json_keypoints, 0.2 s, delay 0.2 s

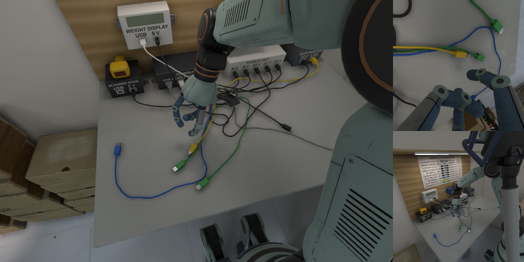R 366 129 929, -23 33 -91, -43 80 41, 36, tips 0 28 102, 21 12 147, -21 12 147. Base. Head -15 56. Camera 55 192 1371, 54 -14 -83, -26 -97 0
{"arm": {"points": [394.0, 89.0, 1039.0, 378.2, 106.6, 918.1, 354.0, 151.6, 940.7], "thumb": [0.0, 28.2, 102.5], "index": [21.3, 12.5, 146.6], "middle": [-21.4, 12.4, 146.7]}, "base": [0.0, 0.0, 0.000], "head": [-0.259, 0.976]}

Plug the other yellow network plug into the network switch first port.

{"arm": {"points": [384.6, 71.8, 1012.0, 358.4, 98.4, 894.6, 325.2, 132.9, 923.1], "thumb": [0.0, 28.5, 101.6], "index": [21.8, 12.9, 146.7], "middle": [-21.4, 12.5, 146.7]}, "base": [-0.1, 0.0, 0.000]}
